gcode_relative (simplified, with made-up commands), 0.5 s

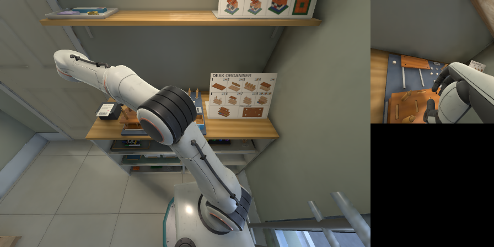R 589 385 204, 2 -3 -100, 69 -72 3, 11, tips 24 44 154, 25 90 156, 9 62 105, -14 57 93, -31 55 85. Base. Camera 17 149 655, 64 -8 -77, -12 -99 0

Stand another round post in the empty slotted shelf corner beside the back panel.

G91 G1 X65.2 Y-115.1 Z-20.8 A0.0 B0.0 C0.0 S10.5
